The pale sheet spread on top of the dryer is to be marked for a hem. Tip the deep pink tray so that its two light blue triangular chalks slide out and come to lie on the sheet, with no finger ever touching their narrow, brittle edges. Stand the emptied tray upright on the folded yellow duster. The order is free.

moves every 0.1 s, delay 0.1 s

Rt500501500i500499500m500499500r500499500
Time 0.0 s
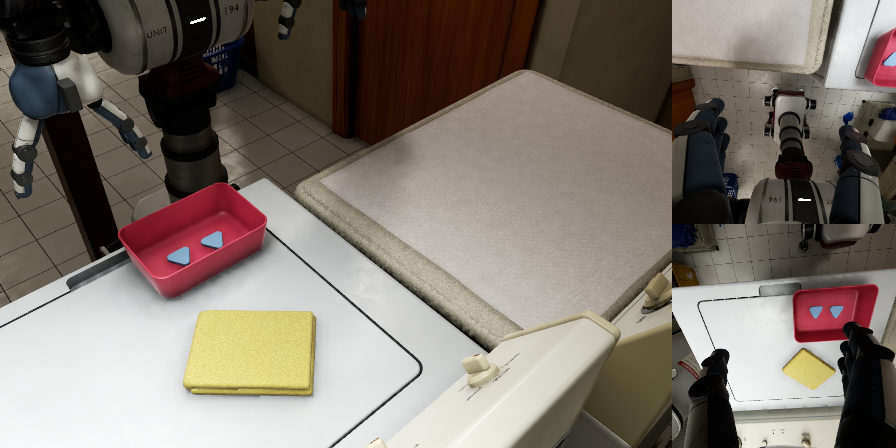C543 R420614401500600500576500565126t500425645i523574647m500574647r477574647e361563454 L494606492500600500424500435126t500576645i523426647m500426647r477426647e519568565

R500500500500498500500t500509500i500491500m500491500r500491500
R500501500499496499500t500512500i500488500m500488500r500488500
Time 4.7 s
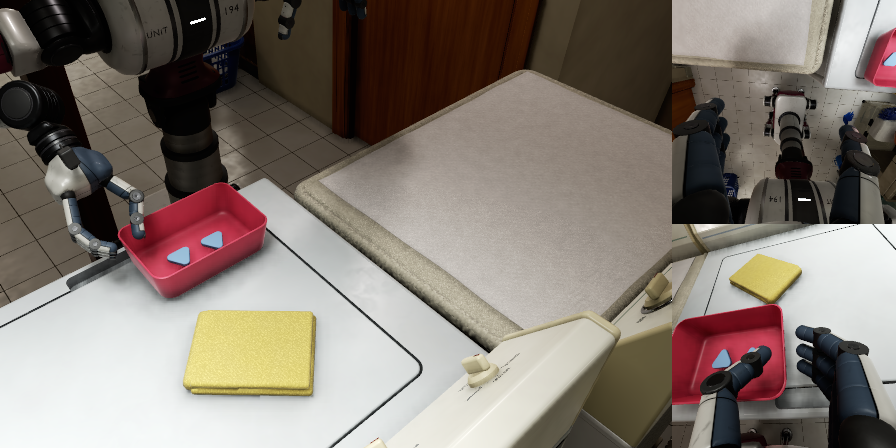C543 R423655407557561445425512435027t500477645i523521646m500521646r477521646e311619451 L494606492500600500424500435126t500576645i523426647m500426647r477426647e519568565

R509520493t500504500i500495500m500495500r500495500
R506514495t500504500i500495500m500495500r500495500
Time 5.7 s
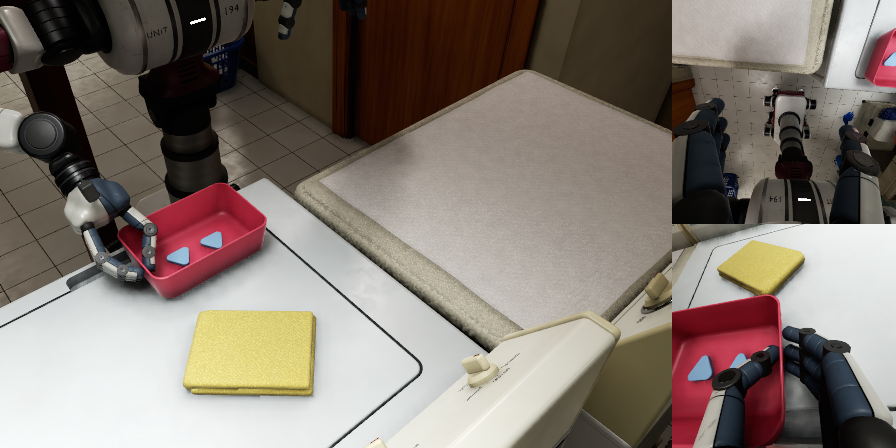C543 R427665403557561445425512435002t500488645i523507647m500507647r477507647e317614447 L494606492500600500424500435126t500576645i523426647m500426647r477426647e519568565

Rt500510495i500495497m500495497r500495497
Rt500521488i500489494m500489494r500490494
Rt500527484i500486493m500486493r500486493
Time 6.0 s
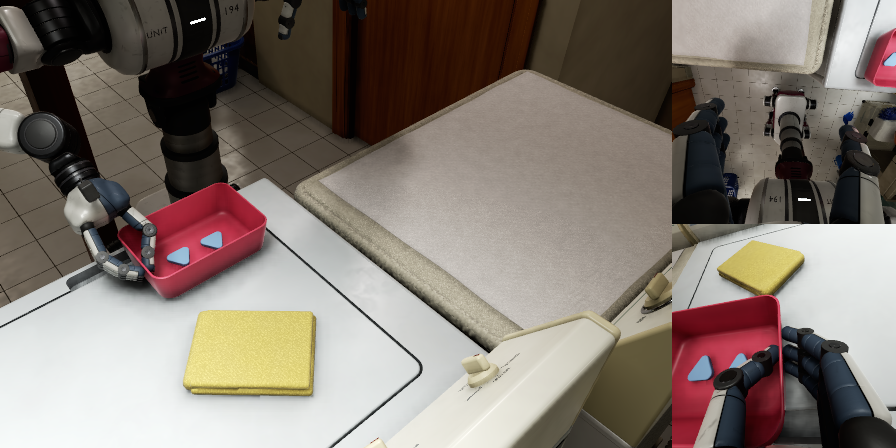C543 R427665403557561445425512435000t500489644i523506646m500505646r477505646e317614447 L494606492500600500424500435126t500576645i523426647m500426647r477426647e519568565

R500500500
Rt500525485
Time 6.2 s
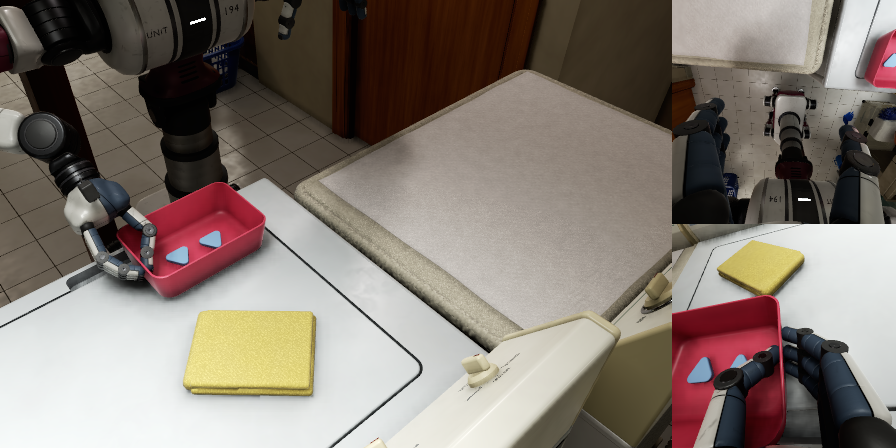C543 R427665403557561445425512435000t500490644i523505646m500505646r477505646e317614447 L494606492500600500424500435126t500576645i523426647m500426647r477426647e519568565

Ri500486493m500486493
Rr500486493
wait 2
R500497500
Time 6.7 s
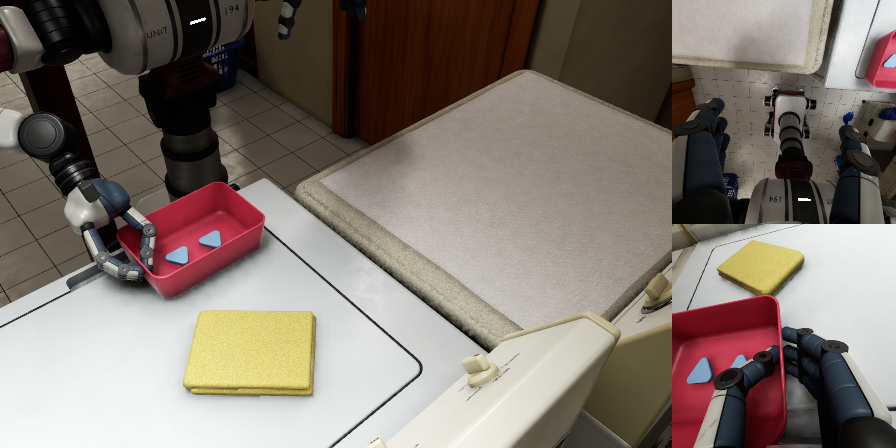C543 R427665403557561445425512435000t500490644i523505646m500505646r477505646e317614447 L494606492500600500424500435126t500576645i523426647m500426647r477426647e519568565

R500493500
R500486500501501499500
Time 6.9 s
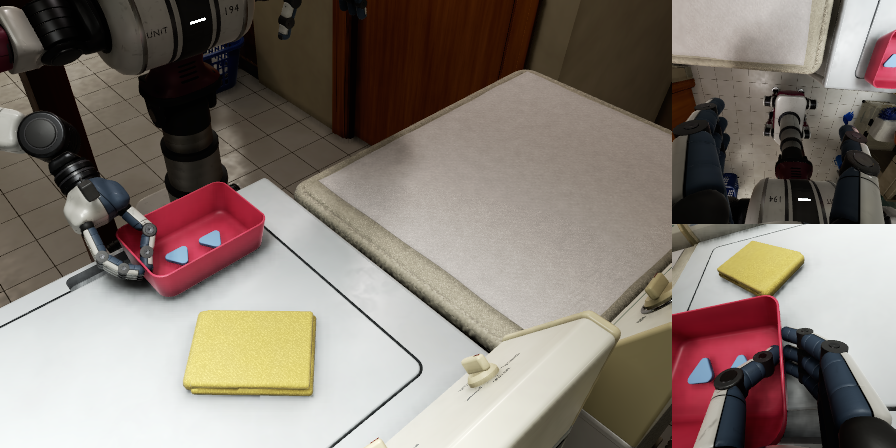C543 R427664403557561445425512435000t500490644i523505646m500505646r477505646e317614447 L494606492500600500424500435126t500576645i523426647m500426647r477426647e519568565

R500481500
R500478500501502500500
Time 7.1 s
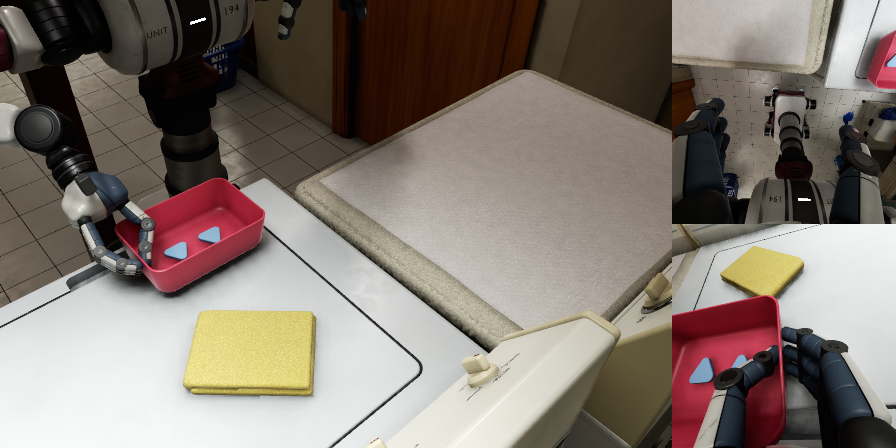C543 R427660403557561445424513436000t500490644i523505646m500505646r477506646e316614447 L494606492500600500424500435126t500576645i523426647m500426647r477426647e519568565

R500479500502502500500
R500484500
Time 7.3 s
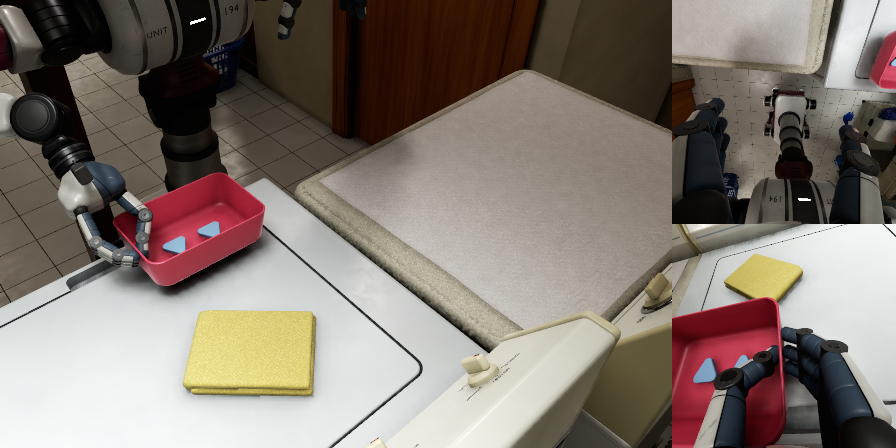C543 R427656403556562445423513437000t500490644i523504646m500505646r477506646e316613448 L494606492500600500424500435126t500576645i523426647m500426647r477426647e519568565

R500490500
hold
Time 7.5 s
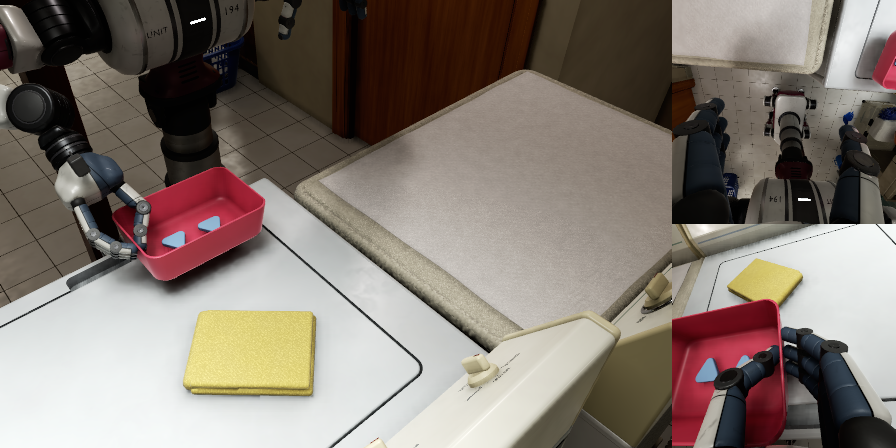C543 R427653403556562445423514438000t500490644i523504646m500505646r477506646e316612448 L494606492500600500424500435126t500576645i523426647m500426647r477426647e519568565

hold
hold
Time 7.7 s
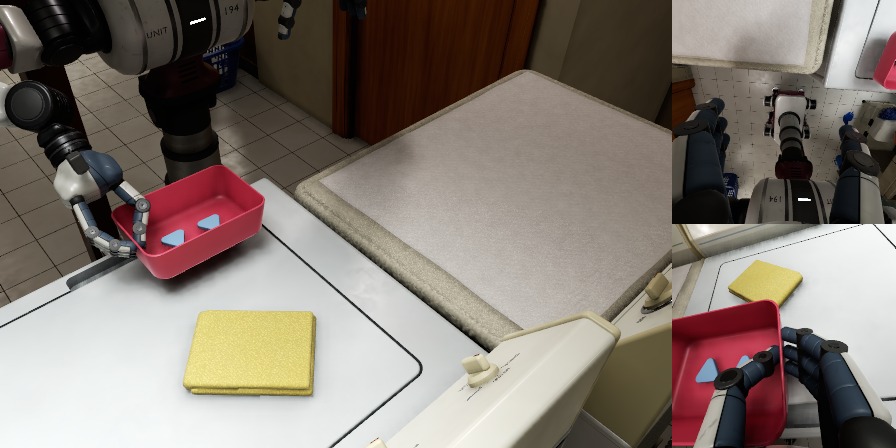C543 R427652403556562445423514438000t500490644i523504646m500505646r477506646e316611448 L494606492500600500424500435126t500576645i523426647m500426647r477426647e519568565

R505499499500502499500
R513499498500504499500i500488494r500485493
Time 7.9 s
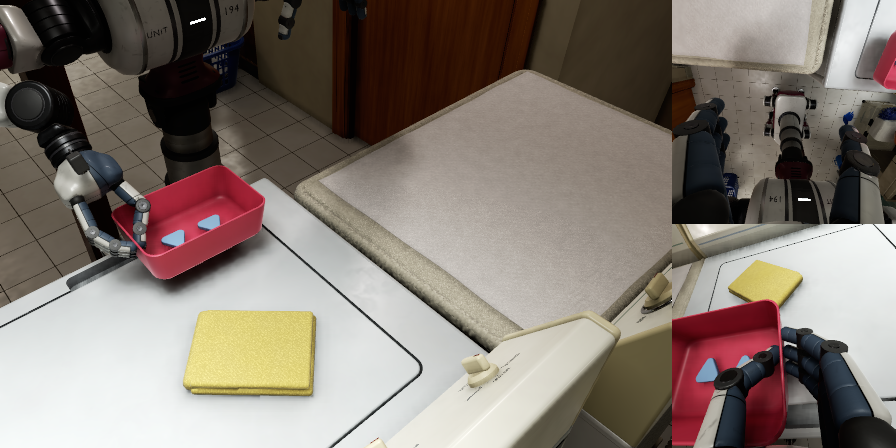C543 R427652403556562445423514438000t500490644i523504646m500505646r477506646e316611448 L494606492500600500424500435126t500576645i523426647m500426647r477426647e519568565

R526500496500507500500
R537500494500510500500
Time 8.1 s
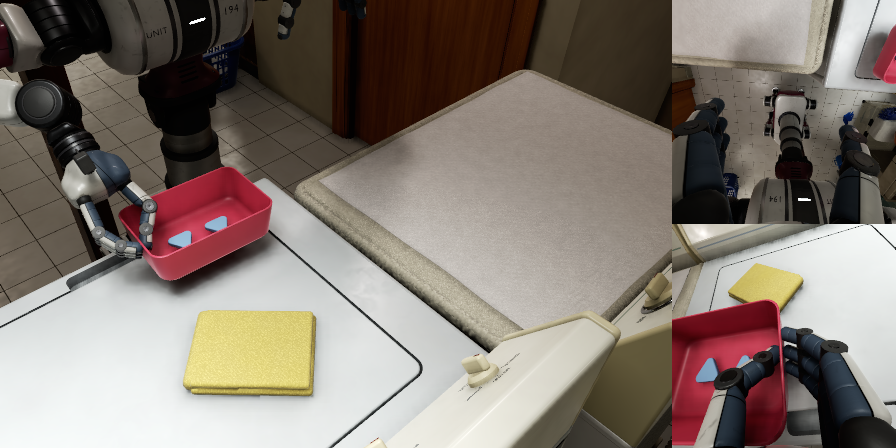C543 R431652402554562443421514441000t500490644i523504646m500505646r477506646e319608446 L494606492500600500424500435126t500576645i523426647m500426647r477426647e519568565

R547500494501513500500
R552499494501516500500
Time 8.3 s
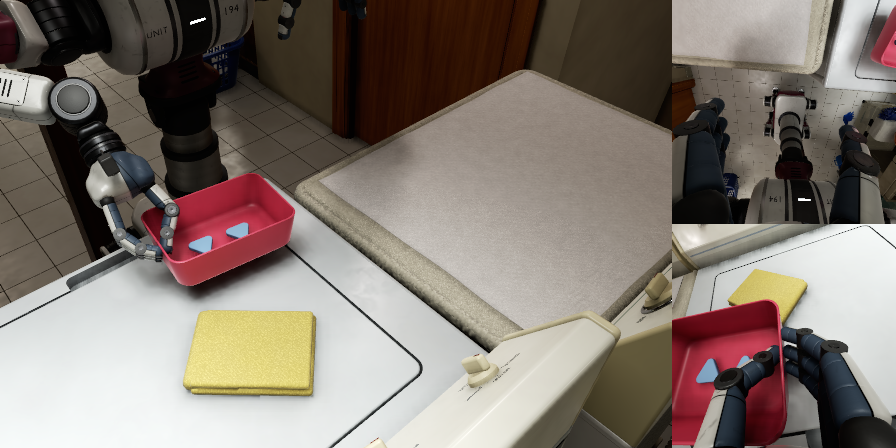C543 R439652400548562439416514448000t500490644i523504646m500505646r477506646e330599442 L494606492500600500424500435126t500576645i523426647m500426647r477426647e519568565

R553498499503517501500e581476489
R550496504506517501500e576482497
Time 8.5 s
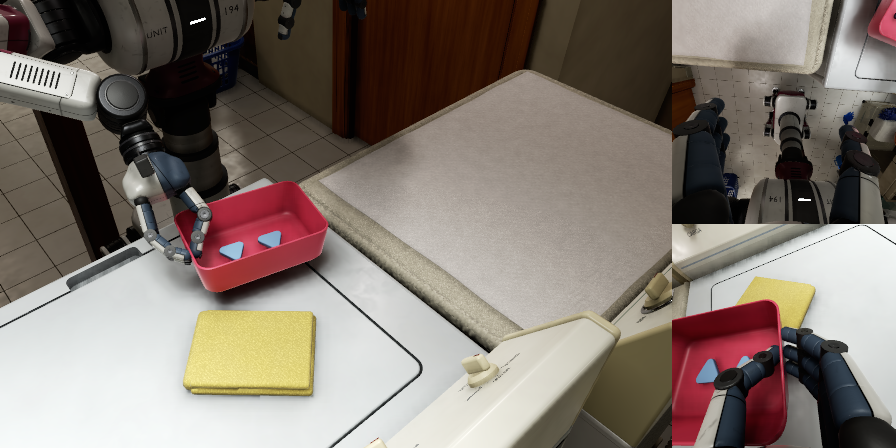C543 R451652399540563434410514459000t500490644i523504646m500505646r477506646e348591438 L494606492500600500424500435126t500576645i523426647m500426647r477426647e519568565

R543494510509515502500e566485504
R537492515512514503500
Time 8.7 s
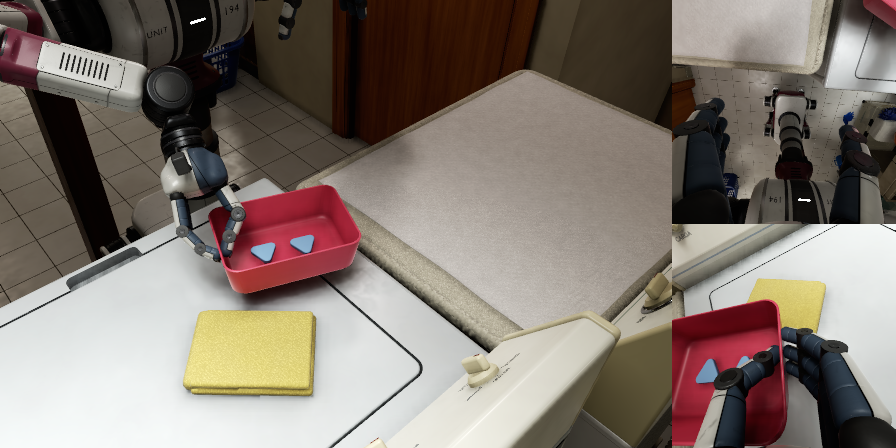C543 R461651400531567433405515472000t500490644i523504646m500505646r477506646e364587437 L494606492500600500424500435126t500576645i523426647m500426647r477426647e519568565

R532491520514513503500
R529491522515511502500
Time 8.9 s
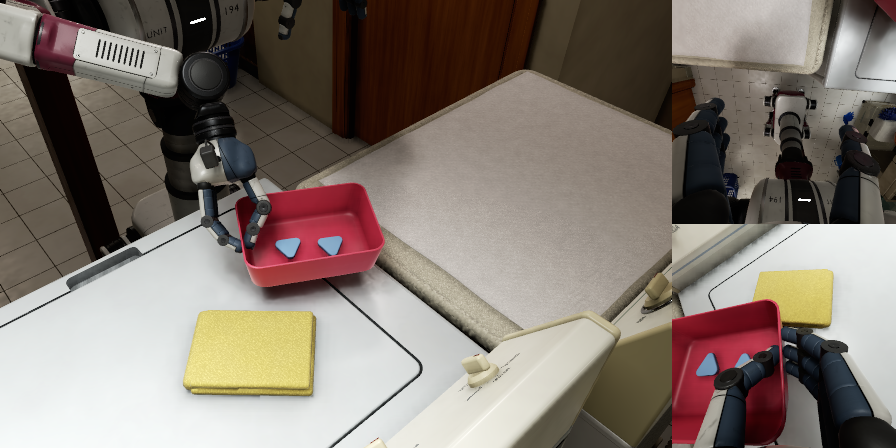C543 R469650404522574437402514483000t500490644i523504646m500505646r477506646e377584439 L494606492500600500424500435126t500576645i523426647m500426647r477426647e519568565

R527491525516510502500
R526491527516510501500
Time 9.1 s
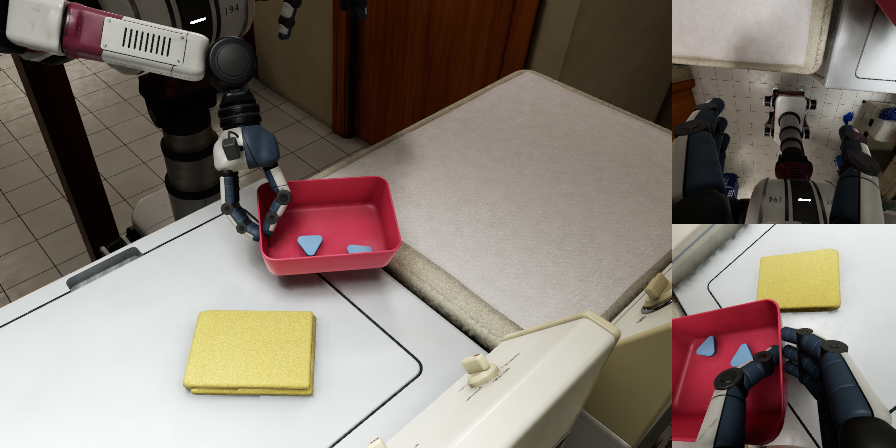C543 R475648409516582445401514493000t500490644i523504646m500505646r477506646e386583441 L494606492500600500424500435126t500576645i523426647m500426647r477426647e519568565

R525493530516509500500
R524494531517509500500
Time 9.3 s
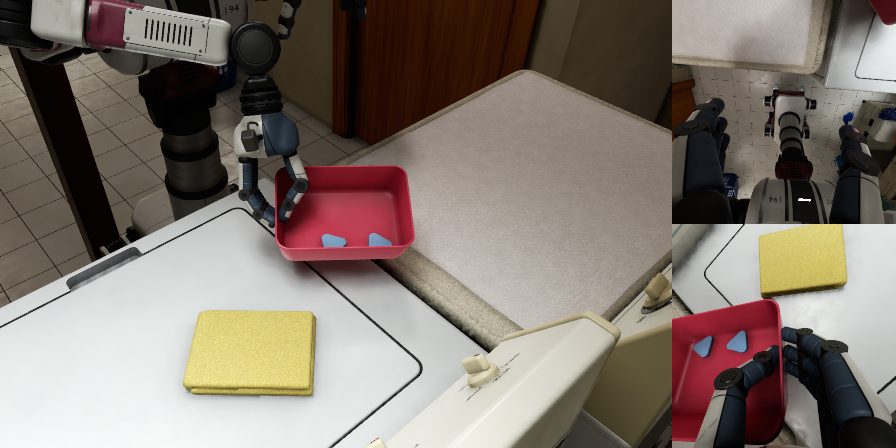C543 R480647416511588454401513502000t500490644i523504646m500505646r477506646e394583443 L494606492500600500424500435126t500576645i523426647m500426647r477426647e519568565

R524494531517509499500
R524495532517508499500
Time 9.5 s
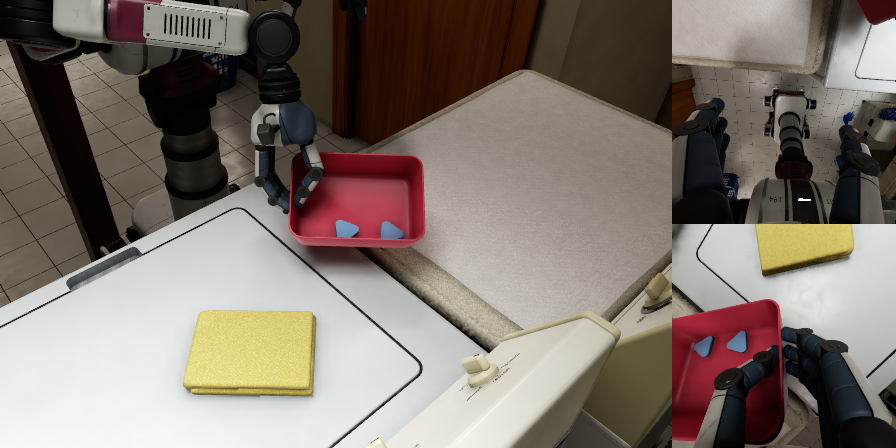C543 R486645423508593465401512511000t500490644i523504646m500505646r477506646e400584445 L494606492500600500424500435126t500576645i523426647m500426647r477426647e519568565

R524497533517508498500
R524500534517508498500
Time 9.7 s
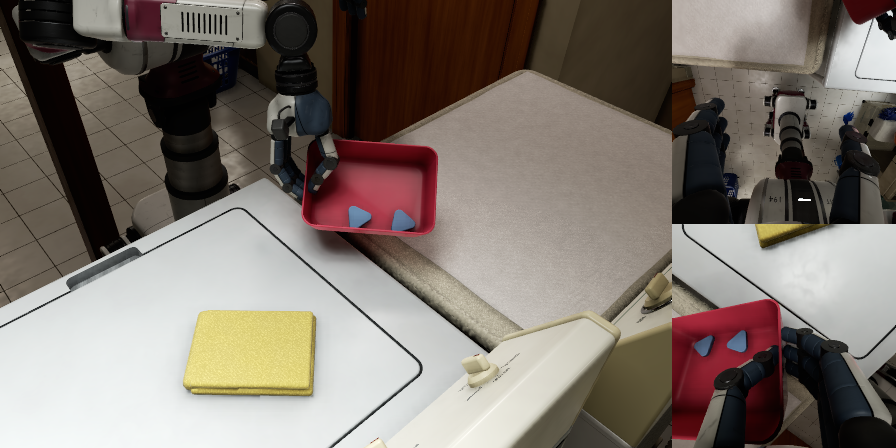C543 R491644430507597477402511518000t500490644i523504646m500505646r477506646e406585448 L494606492500600500424500435126t500576645i523426647m500426647r477426647e519568565

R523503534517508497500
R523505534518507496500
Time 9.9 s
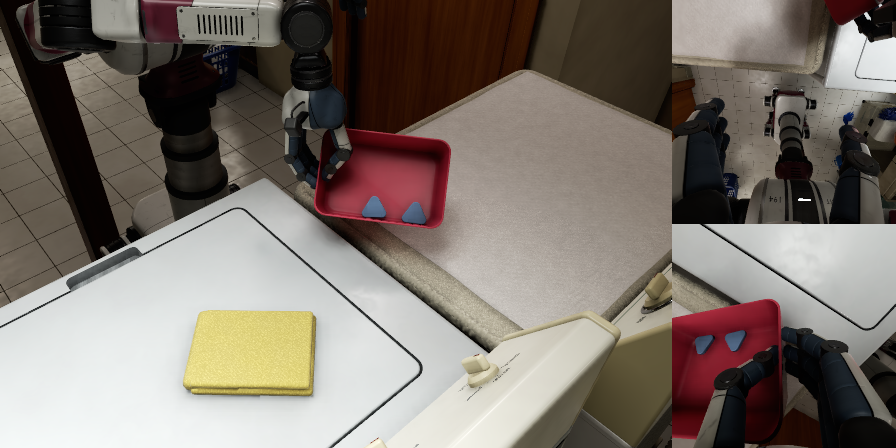C543 R496645438507599489404510526000t500490644i523505646m500505646r477506646e411587449 L494606492500600500424500435126t500576645i523426647m500426647r477426647e519568565

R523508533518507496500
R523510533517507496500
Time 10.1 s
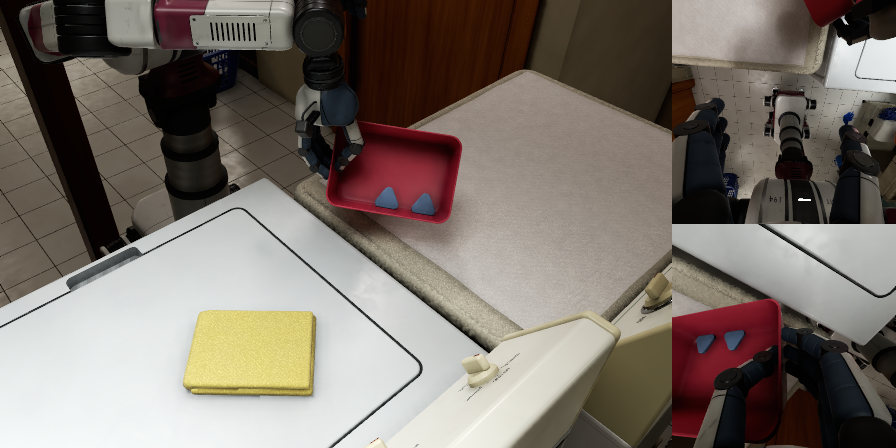C543 R501646446510600502406508532000t500490644i523505646m500505646r477506646e415590451 L494606492500600500424500435126t500576645i523426647m500426647r477426647e519568565

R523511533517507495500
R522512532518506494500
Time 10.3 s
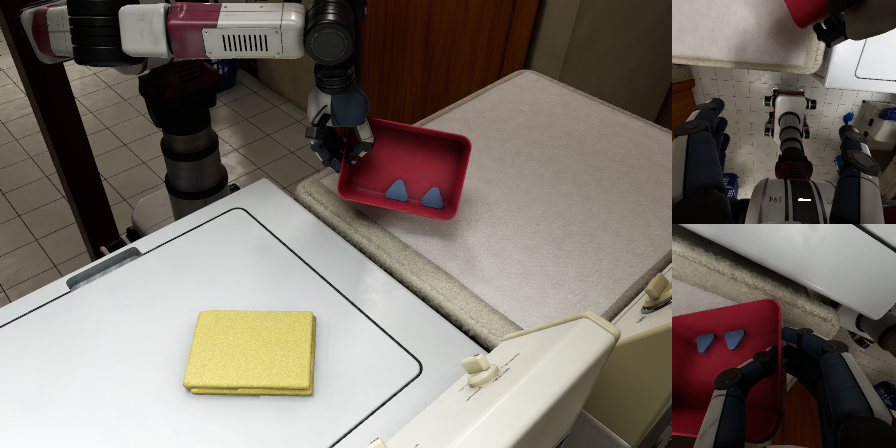C543 R506649453512598514408506538000t500490644i523505646m500505646r477505646e419594452 L494606492500600500424500435126t500576645i523426647m500426647r477426647e519568565

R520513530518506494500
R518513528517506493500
